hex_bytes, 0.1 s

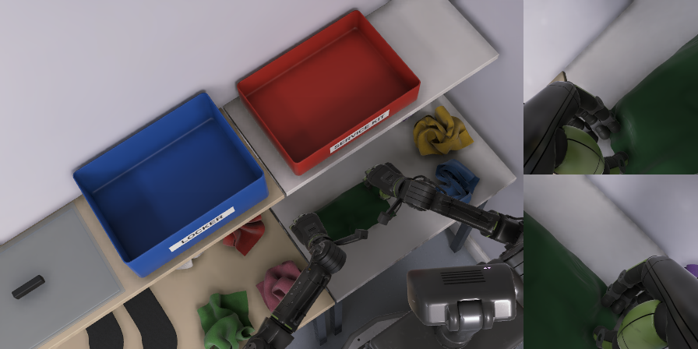R 129 1913 707, -7 99 8, -65 -11 75, 22, tips 15 29 124, 21 66 125, 4 66 125, -12 67 122, -28 68 109. L -45 1915 591, -5 99 9, 43 10 -90, 22, tips 15 -28 124, 21 -65 126, 4 -66 126, -12 -66 122, -28 -69 109. Base. Camera 1932, -9 92 37, 100 10 0

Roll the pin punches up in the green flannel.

80080C7F6800800800DB08008287FD8007E58008007DF7FF8007DA8008007E08008047F7802800800800D9E8007E78007F982D801800826800800826800800820800800800800
